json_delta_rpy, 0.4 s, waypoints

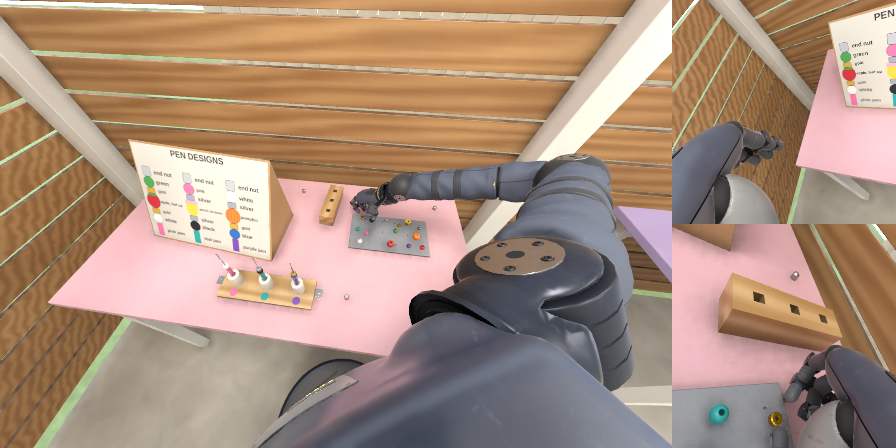R 484 -408 18, 0 0 -100, 98 18 0, 13, tips 17 27 107, 18 67 108, 7 44 74, -10 40 66, -21 39 59. L 445 354 442, 0 0 -100, -100 0 0, 96, tips 15 12 123, 21 -106 124, 4 -106 125, -13 -107 122, -28 -104 102. Base. Head -34 52. Camera 112 -42 625, 51 -35 -79, -56 -83 0

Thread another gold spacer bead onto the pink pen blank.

{"right": {"position": {"x": 0.9, "y": -0.4, "z": -12.2}, "rotation": {"roll": -0.1, "pitch": -0.1, "yaw": 0.0}, "thumb": {"thumb_x": 0.0, "thumb_y": 0.1, "thumb_z": 0.0}, "index": {"index_x": 0.0, "index_y": 0.0, "index_z": -0.1}, "middle": {"middle_x": 0.0, "middle_y": 0.0, "middle_z": 0.1}, "ring": {"ring_x": 0.0, "ring_y": 0.1, "ring_z": 0.2}, "little": {"little_x": 0.6, "little_y": 0.1, "little_z": -0.8}}, "left": {"position": {"x": 0.1, "y": 0.2, "z": -0.1}}}
